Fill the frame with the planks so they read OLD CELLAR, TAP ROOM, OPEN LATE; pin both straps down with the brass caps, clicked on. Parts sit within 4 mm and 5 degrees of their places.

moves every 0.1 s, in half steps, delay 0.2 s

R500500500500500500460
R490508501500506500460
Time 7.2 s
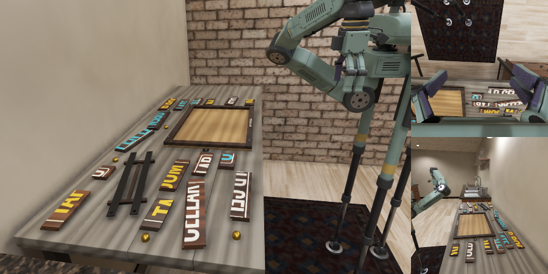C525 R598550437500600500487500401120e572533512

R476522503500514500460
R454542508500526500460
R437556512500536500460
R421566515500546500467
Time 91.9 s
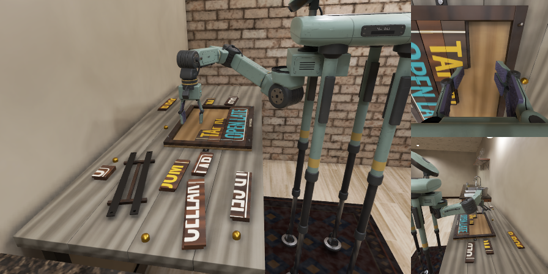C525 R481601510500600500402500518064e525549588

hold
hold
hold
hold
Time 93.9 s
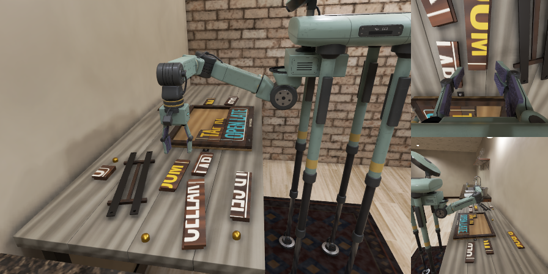C525 R474601446501600501402501519064e497549536

R494516456
R496514480
R498512494
hold
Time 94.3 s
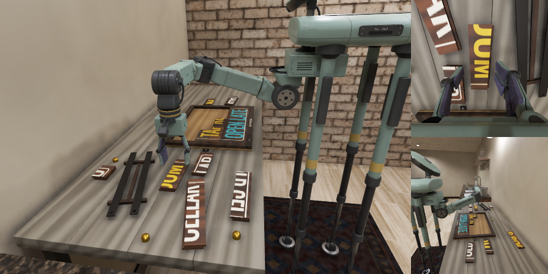C525 R473605433501600501402501519064e495551520

R500504500
hold
hold
hold
R500520500500502500500
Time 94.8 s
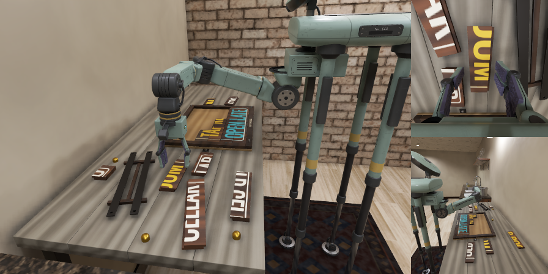C525 R473606433500600500402500519064e495552520

R500540500
R500542500
R500526500
R501512502
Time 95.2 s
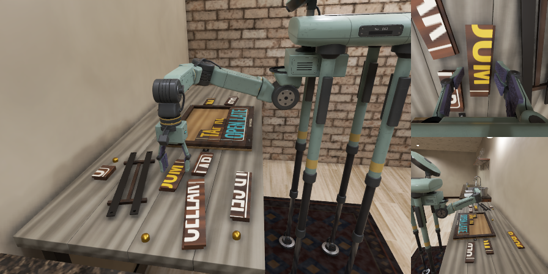C525 R473611433500600500402500520064e494554521

hold
hold
R500500500498500501474
hold
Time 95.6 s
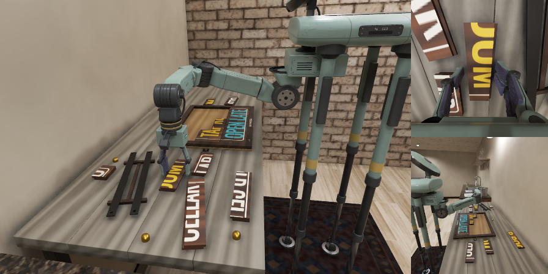C525 R473613433500600500402500520064e494555521

R500500500500500500500
hold
hold
hold
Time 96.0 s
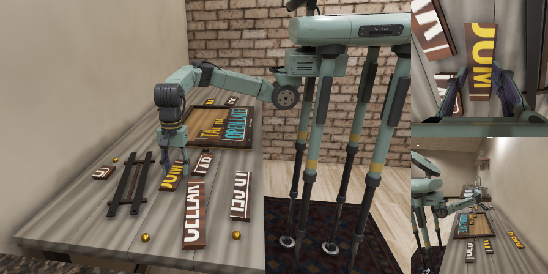C525 R473613433500600500402500520049e494555521

hold
hold
hold
hold
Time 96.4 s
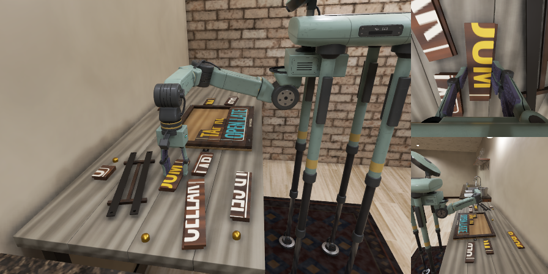C525 R473613433500600500402500520048e494555522

R500480500
R501458504
R506444519
R513446542
R524460570
